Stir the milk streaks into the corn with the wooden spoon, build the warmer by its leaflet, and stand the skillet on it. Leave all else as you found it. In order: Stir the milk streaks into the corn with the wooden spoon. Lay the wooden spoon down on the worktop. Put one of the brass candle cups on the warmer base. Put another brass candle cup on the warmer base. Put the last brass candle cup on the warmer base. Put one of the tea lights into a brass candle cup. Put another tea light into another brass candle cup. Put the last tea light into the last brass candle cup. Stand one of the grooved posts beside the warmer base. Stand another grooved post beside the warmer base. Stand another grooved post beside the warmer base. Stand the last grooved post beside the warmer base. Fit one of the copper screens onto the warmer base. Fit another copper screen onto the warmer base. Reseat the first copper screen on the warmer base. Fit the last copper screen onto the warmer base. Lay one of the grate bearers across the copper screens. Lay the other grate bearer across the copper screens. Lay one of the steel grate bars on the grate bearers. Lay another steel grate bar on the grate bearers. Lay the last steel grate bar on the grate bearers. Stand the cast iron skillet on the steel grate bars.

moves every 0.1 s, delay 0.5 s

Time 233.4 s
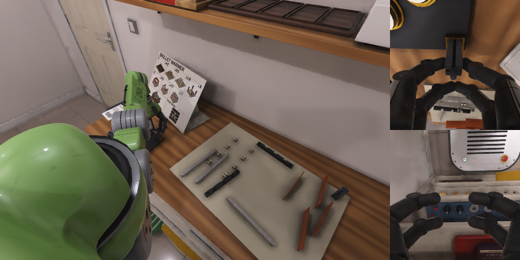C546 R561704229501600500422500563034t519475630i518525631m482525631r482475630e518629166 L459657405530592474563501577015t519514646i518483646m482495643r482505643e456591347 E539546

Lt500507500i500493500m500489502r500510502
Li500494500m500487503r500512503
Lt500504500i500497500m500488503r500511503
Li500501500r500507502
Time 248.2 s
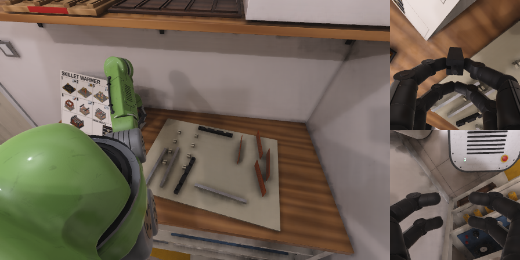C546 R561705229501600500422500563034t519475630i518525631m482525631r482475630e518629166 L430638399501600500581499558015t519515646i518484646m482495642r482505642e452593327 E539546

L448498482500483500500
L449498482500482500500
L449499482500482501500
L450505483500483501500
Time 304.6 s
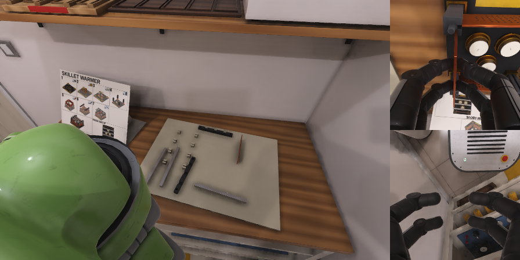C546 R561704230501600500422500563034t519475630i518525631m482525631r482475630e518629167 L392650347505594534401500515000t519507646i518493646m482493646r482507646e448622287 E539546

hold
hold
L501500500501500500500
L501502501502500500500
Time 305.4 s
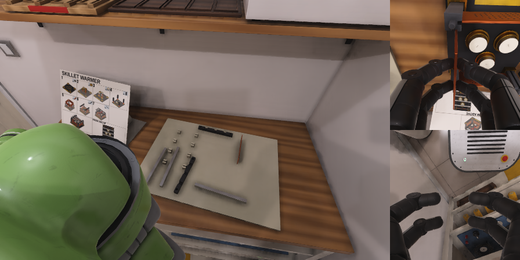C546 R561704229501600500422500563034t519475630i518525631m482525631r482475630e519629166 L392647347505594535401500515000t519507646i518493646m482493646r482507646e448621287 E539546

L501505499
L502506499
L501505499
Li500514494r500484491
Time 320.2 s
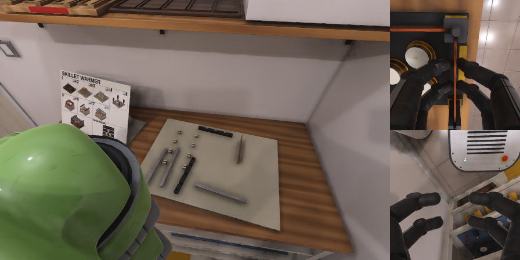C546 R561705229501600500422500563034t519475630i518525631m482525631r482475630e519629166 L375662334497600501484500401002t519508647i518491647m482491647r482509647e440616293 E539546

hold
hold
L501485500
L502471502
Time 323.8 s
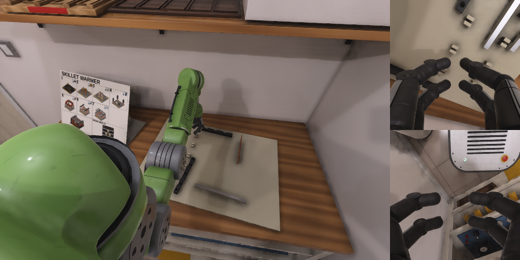C546 R561705229501600500422500563034t519475630i518525631m482525631r482475630e518629166 L504647398499600500401499487011t519514647i518486647m482486647r482514647e486603326 E539546

L550505477500513499500e522499491
L546511476500511499500e520503490
L535516479500508500500
L523516486500506499500
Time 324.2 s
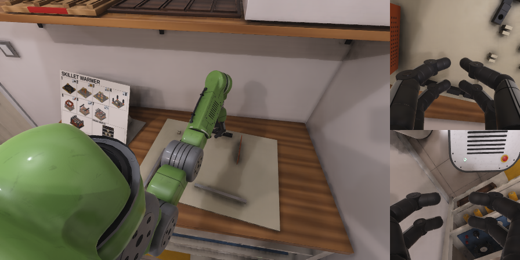C546 R561705229501600500422500563034t519475630i518525631m482525631r482475630e518629166 L527647392499600500400499506011t519514647i518486647m482486647r482514647e497602324 E539546

L510510493
L502503497
hold
hold
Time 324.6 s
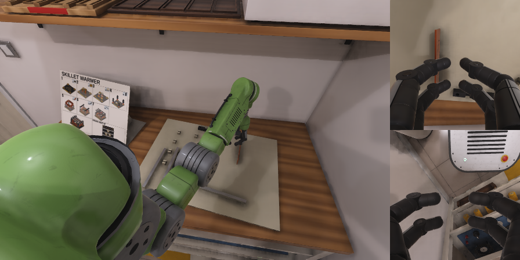C546 R561705229501600500422500563034t519475630i518525631m482525631r482475630e518629166 L548651383499600500403499523011t519514647i518486647m482486647r482514647e505603320 E539546

hold
hold
L499500499
L498499499
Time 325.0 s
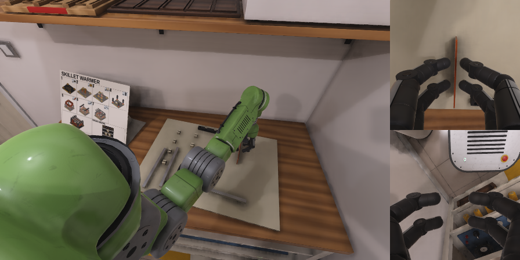C546 R561704229501600500422500563034t519475630i518525631m482525631r482475630e518629166 L552655380500600500404500527012t519514647i518486647m482486647r482514647e506604319 E539546

hold
hold
hold
L501509504
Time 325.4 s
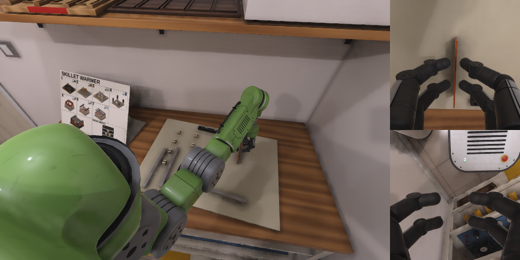C546 R561704229501600500422500563034t519475630i518525631m482525631r482475630e518629166 L552655380500600500404500527012t519514647i518486647m482486647r482514647e506604319 E539546

L502518507500501500500
L501521506
L500519503
L499513500501500500500
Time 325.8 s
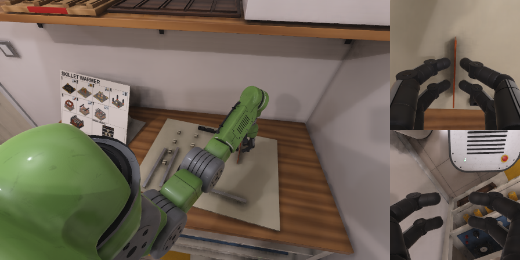C546 R561704229501600500422500563034t519475630i518525631m482525631r482475630e518629166 L552654380500600500404500527012t519514647i518486647m482486647r482514647e506604319 E539546

L499506499
hold
hold
hold
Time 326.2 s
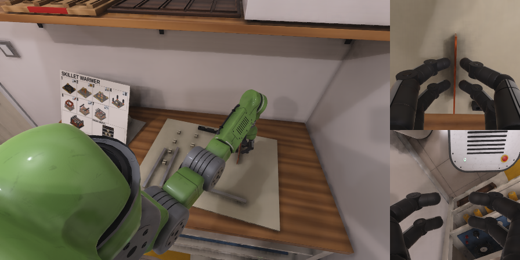C546 R561704229501600500422500563034t519475630i518525631m482525631r482475630e518629166 L552662383500600499404500528012t519514647i518486647m482486647r482514647e507607321 E539546

Lt500494500i500506500m500505500r500495500
hold
Lt500494500i500506500m500505500r500495500
Lt500495500i500506500m500506500r500495500
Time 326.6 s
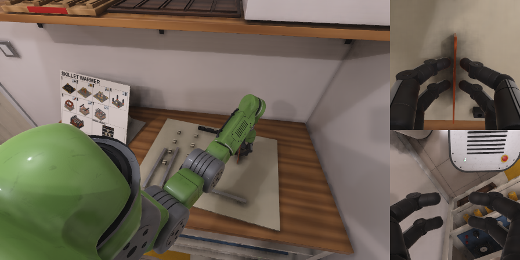C546 R561704229501600500422500563034t519475630i518525631m482525631r482475630e518629166 L552665383500600500404500527012t519514647i518486647m482486647r482514647e507608321 E539546

Lt500499500i500501500m500505500r500495500
Lt500496498i500505497m500504498r500497498
L500497499t500492495i500511494m500510494r500491495
L500493499t500488494i500517492m500515492r500485492
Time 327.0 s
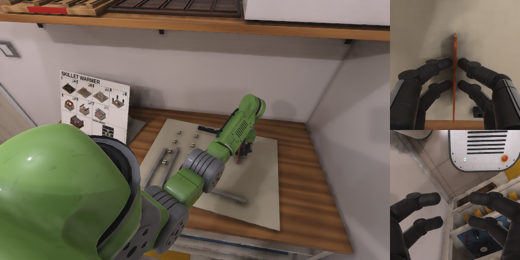C546 R561704229501600500422500563034t519475630i518525631m482525631r482475630e518629166 L552665383500600500404500527002t519509647i518491647m482490647r482510647e507608321 E539546

L500486499t500488494i500518492m500516492r500484492
L499482499
L499484499i500517492
hold
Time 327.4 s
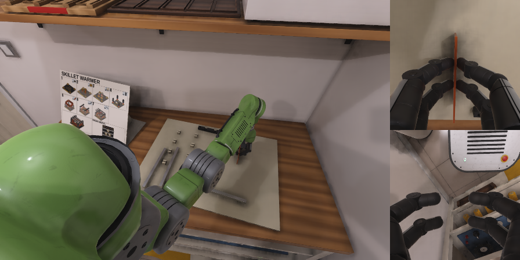C546 R561704229501600500422500563034t519475630i518525631m482525631r482475630e518629166 L552665383500600500404500527000t519507647i518492647m482492647r482508647e507608321 E539546

L500497499
hold
hold
L492485502
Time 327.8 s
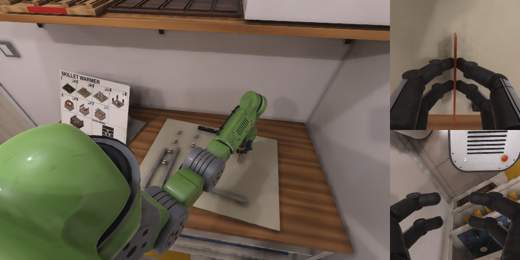C546 R561704229501600500422500563034t519475630i518525631m482525631r482475630e518629166 L552659383500600500404500528000t519507646i518493647m482493646r482507646e507606321 E539546

L482471506
L471464511
L463463514500499500500
L457465515
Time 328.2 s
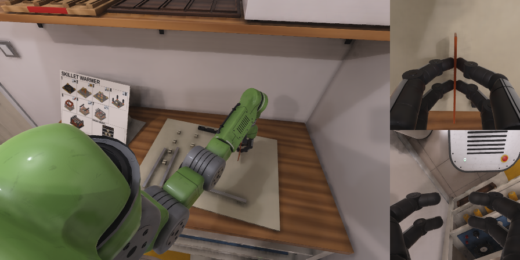C546 R561704229501600500422500563034t519475630i518525631m482525631r482475630e518629166 L552658382499600500404500527000t519507646i518493647m482493646r482507646e507605321 E539546

L454468515
L452474514500499501500
L449480513
Re500500501 L446489511e476489502
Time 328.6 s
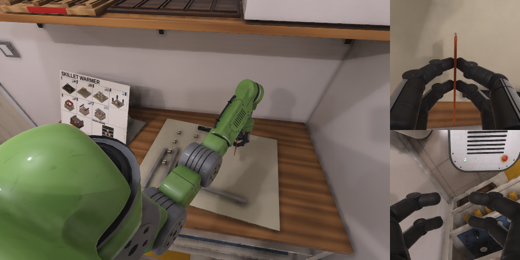C546 R561704229500600500422500563034t519475630i518525631m482525631r482475630e518629166 L544647386500600500404500527000t519507646i518493647m482493646r482507646e502599323 E539546

L444495509500499500500e475494502
L444499507e475498501
Re501500500 L444499506500499501500e476497499
L444498504500498501500
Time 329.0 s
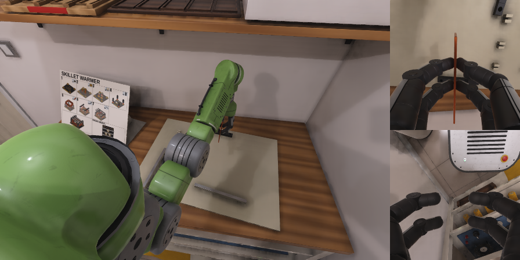C546 R561704229501600500422500563034t519475630i518525631m482525631r482475630e518629166 L524635392500600500403500526000t519507646i518493647m482493646r482507646e493593324 E539546

L444499501
L445498499
L444499498500499501500
L445498497
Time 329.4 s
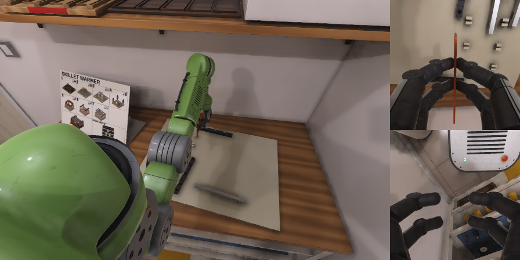C546 R561705229501600500422500563034t519475630i518525631m482525631r482475630e518629166 L501634397501600500403501525000t519507646i518493647m482493646r482507646e482592324 E539546

L445498495500499500500
L445499493500499500500
L445499492500499501500
L446498491500499501500
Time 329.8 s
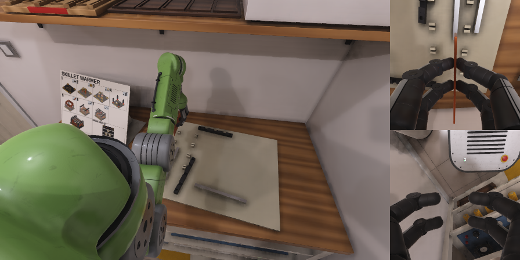C546 R561705229501600500422500563034t519475630i518525631m482525631r482475630e518629166 L476634397500600500403500523000t519507646i518493647m482493646r482507646e472591323 E539546

L446498489
L446498488501499501500
L447499486501498501500
L447499485
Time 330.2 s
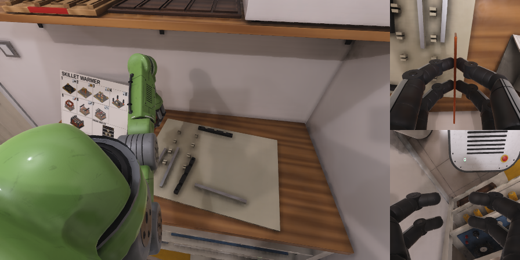C546 R561705229501600500422500563034t519475630i518525631m482525631r482475630e518629166 L452634396501600500402501522000t519507646i518493647m482493646r482507646e462590322 E539546

L447498483
L448498482500499501500
L449499480
L449499478500499500500e475499497
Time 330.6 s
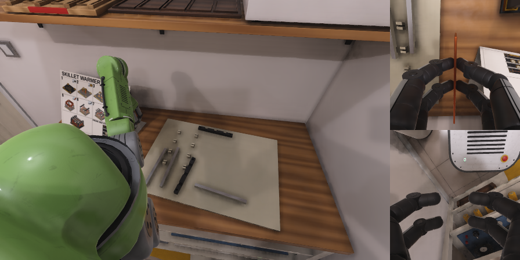C546 R561705229501600500422500563034t519475630i518525631m482525631r482475630e518629166 L428634391500600500402500520000t519507646i518493647m482493646r482507646e453590321 E539546

Re501501499 L449498477e474502496
L451498475500499501500
L452498473
L453499471500499501500
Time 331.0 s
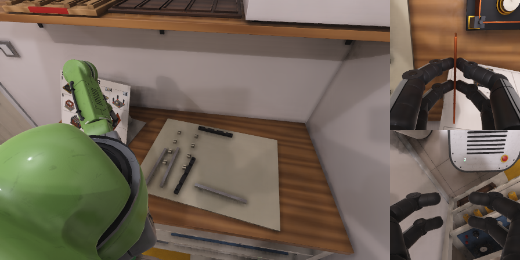C546 R561705229501600500422500563034t519475630i518525631m482525631r482475630e518629166 L406634384500600500402500519000t519507646i518493647m482493646r482507646e442588319 E539546

L454498470
Re501500500 L456499468501499501500e475500490
L457499468501499501500e476500489
L463501470500499501500e479498490
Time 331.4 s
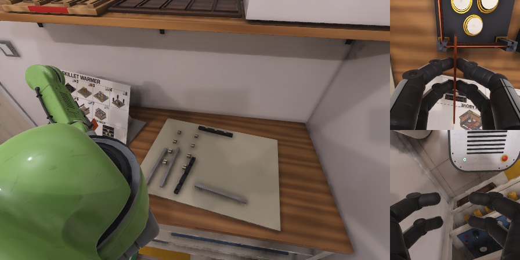C546 R562704229501600500422500563034t519475630i518525631m482525631r482475630e519629166 L384634374501600500402501517000t519507646i518493647m482493646r482507646e431587317 E539546

L472505475
L485516485500499501500
L496525494
L501527499
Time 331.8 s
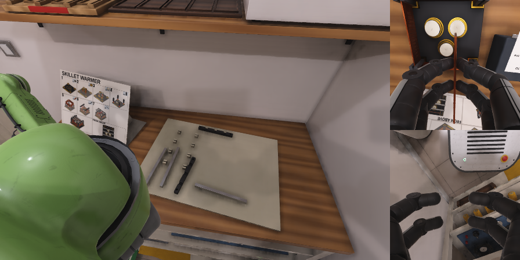C546 R562704229501600500422500563034t519475630i518525631m482525631r482475630e518629167 L363634361501600500401501516000t519507646i518493647m482493646r482507646e420586313 E539546

L502521500
L502511500
hold
hold
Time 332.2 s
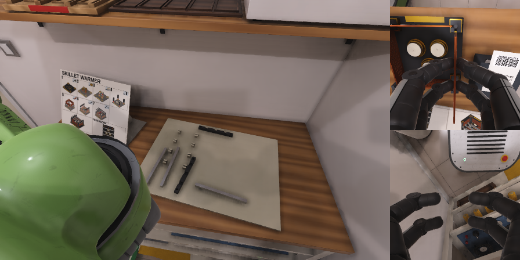C546 R562704229501600500422500563034t519475630i518525631m482525631r482475630e519629167 L353639353500600500401500515000t519507646i518493647m482493646r482507646e416589310 E539546

hold
hold
hold
L503499500
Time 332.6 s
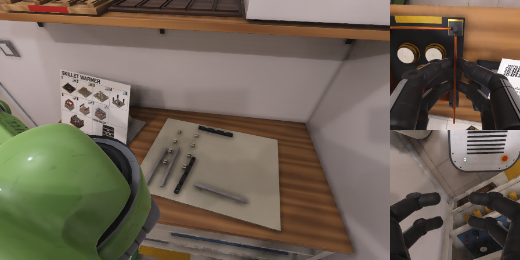C546 R562704229501600500422500563034t519475630i518525631m482525631r482475630e519629166 L353646352500600500401500515000t519507646i518493647m482493646r482507646e417592310 E539546

hold
hold
hold
hold
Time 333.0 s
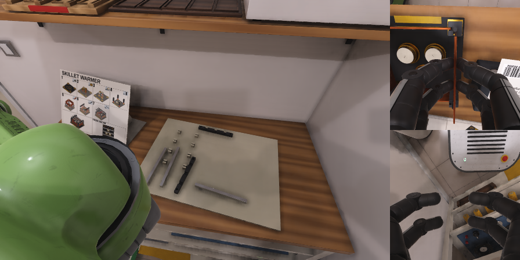C546 R562704229501600500422500563034t519475630i518525631m482525631r482475630e519629166 L353646353500600500401500515000t519507646i518493647m482493646r482507646e417592310 E539546

L500499500
L500501500
L501503500
L502505500
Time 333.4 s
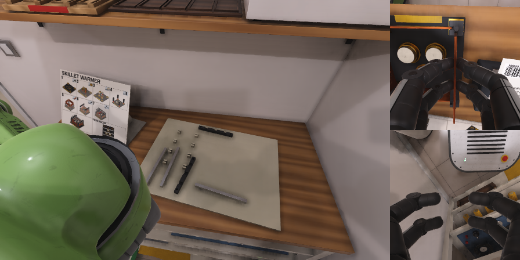C546 R562704229501600500422500563034t519475630i518525631m482525631r482475630e519629166 L353646353500600500401500515000t519507646i518493647m482493646r482507646e417593310 E539546

L502505500
hold
hold
hold
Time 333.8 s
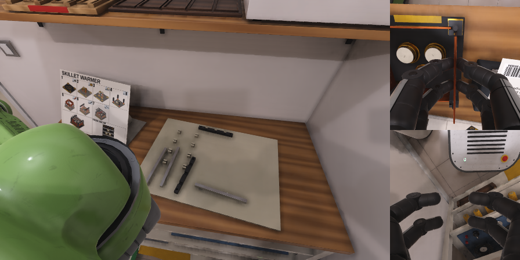C546 R562704229501600500422500563034t519475630i518525631m482525631r482475630e519629166 L353647353500600500401500515000t519507646i518493647m482493646r482507646e417593310 E539546

L501508499
L501517499
L502520499
L501518500
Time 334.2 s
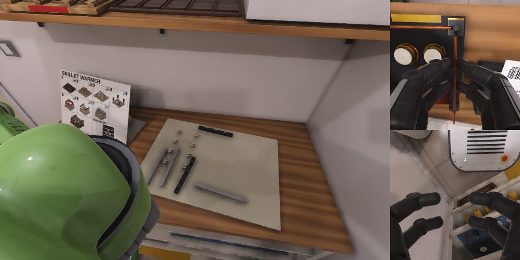C546 R562704229501600500422500563034t519475630i518525631m482525631r482475630e519629166 L353649353500600500401500515000t519507646i518493647m482493646r482507646e417594310 E539546

L501515500t500489495i500518491r500486493
L501511500
L502506499
hold
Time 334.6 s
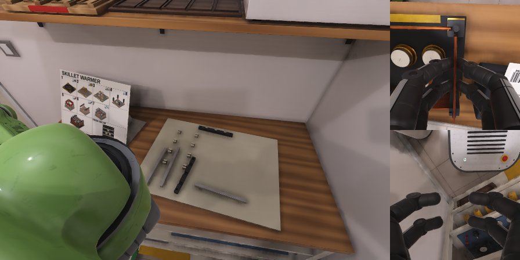C546 R562704229501600500422500563034t519475630i518525631m482525631r482475630e519629166 L353654353500600500401500515000t519507646i518493647m482493646r482507646e417597310 E539546

hold
hold
Lt500494498i500509496m500508497r500493497
Lt500501500i500501500m500501500r500499500
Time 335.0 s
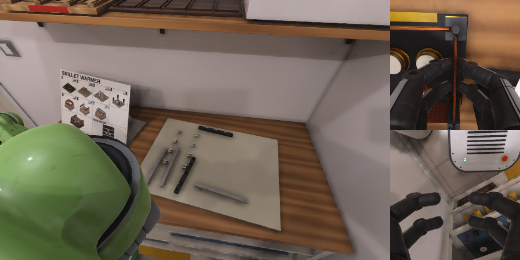C546 R562704229501600500422500563034t519475630i518525631m482525631r482475630e519629166 L353661353500600500401500515000t519507647i518493647m482493646r482507646e417600310 E539546

Li500499500m500499500r500501500
L501499500t500501500i500498500m500498500r500501500
Lt500501499i500498499m500498499r500502499
Lt500503499i500498499m500498499r500503499
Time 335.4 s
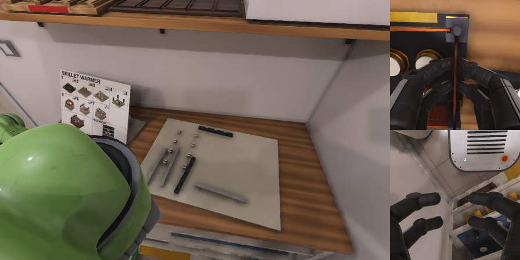C546 R562704229501600500422500563034t519475630i518525631m482525631r482475630e519629166 L353661353500600500401500515000t519507647i518493647m482493646r482507646e417600309 E539546

Lt500505500i500495500m500495500r500505500
hold
hold
Lt500501500i500499500m500499500
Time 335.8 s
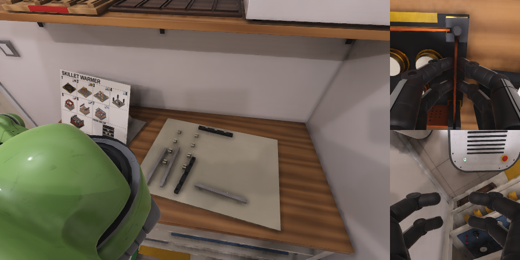C546 R562704229501600500422500563034t519475630i518525631m482525631r482475630e519629167 L353661353500600500401500515002t519509647i518491647m482491647r482509647e417600310 E539546

hold
hold
L501485500t500505500i500495500m500495500r500505500
L503471501500501500500t500507500i500493500m500493500r500507500
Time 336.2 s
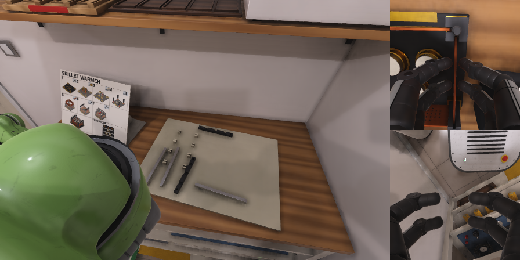C546 R562704229501600500422500563034t519475630i518525631m482525631r482475630e519629166 L353661353500600500401500515011t519513647i518487647m482487646r482513646e417600310 E539546

L511464505500504500500
L522464509500507500500
L534471516500510500500
L543482522499513499500
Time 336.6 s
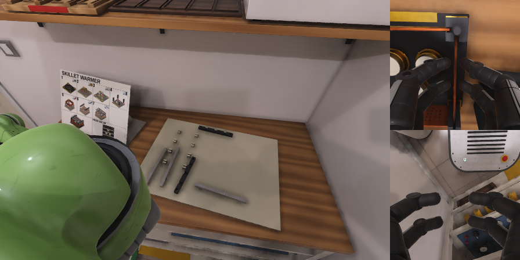C546 R562704229501600500422500563034t519475630i518525631m482525631r482475630e519629166 L353661353500600500401500515012t519514647i518486647m482486646r482514646e417599310 E539546

L548492525499515499500
L550498526499516499500
L551500526499516499500
L550500525500516499500
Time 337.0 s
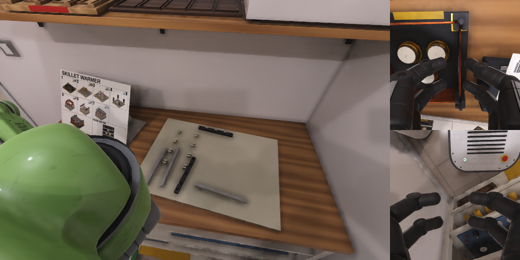C546 R562704229501600500422500563034t519475630i518525631m482525631r482475630e519629167 L359646356499600501402499522025t519521647i518480647m482480646r482521646e423595310 E539546

L550500525500516499500e524500506
L549499524500516499500e522499508
Re500499500 L549499525500516499500e521498508
L549501524500516499500
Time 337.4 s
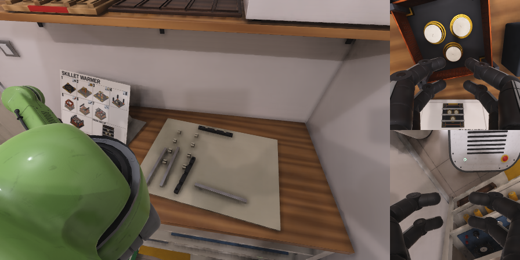C546 R562704229501600500422500563034t519475630i518525631m482525631r482475630e519629166 L379643367499600500410499543026t519521647i518479647m482479646r482521646e434596313 E539546

L549499525500516500500
L548499524500515500500
L549499525500515499500
L549499524501516499500
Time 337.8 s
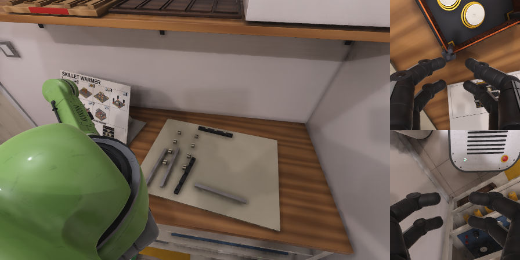C546 R561705229501600500422500563034t519475630i518525631m482525631r482475630e519629167 L400644378500600500423500563026t519521647i518479647m482479646r482521646e444597316 E539546

L548499524501516500500
L548499524500516500500
L549499524500515499500
L549499524501515499500
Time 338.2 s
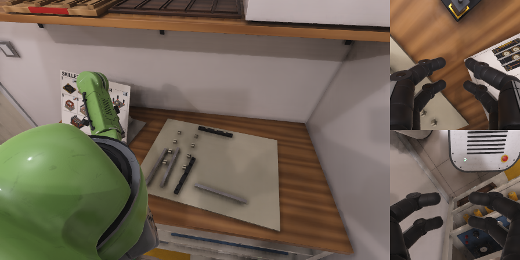C546 R561705229501600500422500563034t519475630i518525631m482525631r482475630e518629166 L421644389499600499440500580026t519521647i518479647m482479646r482521646e452596321 E539546

L548499524501516500500
L548499524501516500500
L548501524501515499500
L547505524501515499500
